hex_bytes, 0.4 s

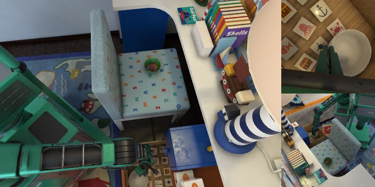R 23 1369 -22, 2 94 -33, -75 -20 -63, 5. Camera 1544, -1 92 40, 100 1 0

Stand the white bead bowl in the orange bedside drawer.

7FC7FF8077F97F7818B7D
